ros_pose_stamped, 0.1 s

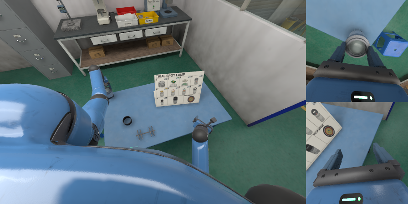R 450 -239 160, 71 -30 -64, -39 -92 0, 94. L 521 608 116, 0 0 -100, -79 61 0, 65. Base. Camera 92 18 849, 50 17 -85, 31 -95 0
right_pose: {position: {x: 0.4500, y: -0.2389, z: 0.1598}, orientation: {x: 0.888, y: -0.180, z: 0.414, w: 0.082}}
right_gripper: {position: 0.0940}
left_pose: {position: {x: 0.5212, y: 0.6075, z: 0.1162}, orientation: {x: 0.442, y: -0.897, z: 0.000, w: 0.001}}
left_gripper: {position: 0.0647}
base: {forward: 0.0000, left: 0.0000, turn_left: 0.000}

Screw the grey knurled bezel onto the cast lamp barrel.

right_pose: {position: {x: 0.4518, y: -0.2369, z: 0.1596}, orientation: {x: 0.889, y: -0.180, z: 0.413, w: 0.083}}
left_pose: {position: {x: 0.5228, y: 0.6091, z: 0.1060}, orientation: {x: 0.199, y: -0.980, z: -0.001, w: 0.001}}
left_gripper: {position: 0.0548}
base: {forward: 0.0001, left: 0.0002, turn_left: 0.000}
